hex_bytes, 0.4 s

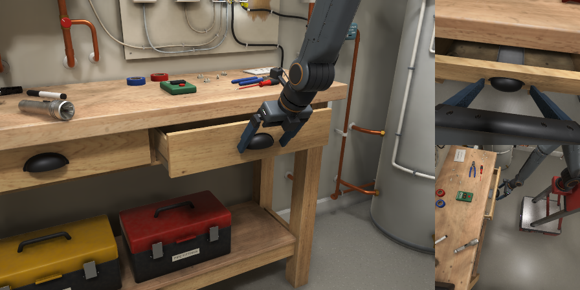R 124 358 905, -29 81 52, 90 5 43, 128. Camera 1098, 0 37 93, 100 1 0

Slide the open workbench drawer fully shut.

A907FDA137B4A7F7B2000
